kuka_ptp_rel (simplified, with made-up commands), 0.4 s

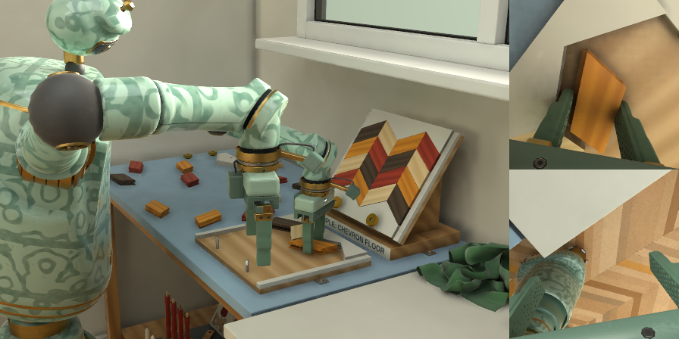R joints -3 115 20 118 142 -97 64, 417 -382 215, 0 0 -100, 0 -100 0, 110. L joints 94 6 -94 59 116 -98 -135, 601 35 28, -1 0 -100, -62 -79 1, 43. Torso joints 232. Base. Camera 280 -1358 628, 13 95 -29, 99 -13 0

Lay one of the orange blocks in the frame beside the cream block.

R: PTP_REL {A1 -0.09, A2 0.09, A3 0.06, A4 -0.03, A5 0.01, A6 0.06, A7 -0.01}
L: PTP_REL {A1 -0.28, A2 -0.27, A3 0.10, A4 -0.78, A5 -0.21, A6 0.11, A7 -0.56}
L: GRIP(57.7)
